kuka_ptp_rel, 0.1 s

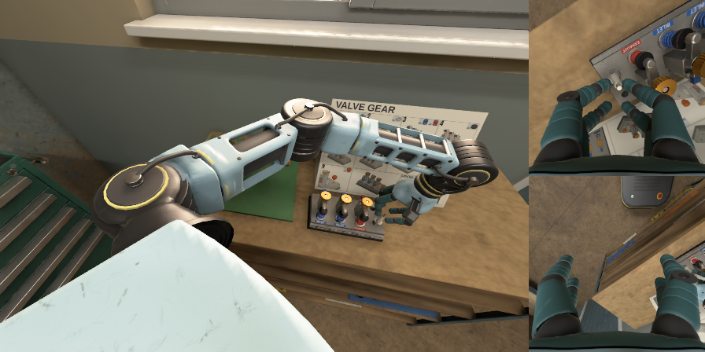R joints -5 135 22 118 -44 80 125, 376 -264 304, 0 0 -100, 0 100 0, 112, tips 19 -66 131, 19 66 131, -19 66 131, -19 -66 131. L joints 86 9 -94 64 -95 94 158, 533 54 89, -4 17 -98, -20 96 18, 13, tips 19 14 131, 19 -15 131, -19 -15 131, -19 15 131. Torso joints 689. Base. Head 51 50. Camera 102 58 564, 40 50 -77, 78 -63 0

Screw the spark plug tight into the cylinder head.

L: GRIP(4.5)
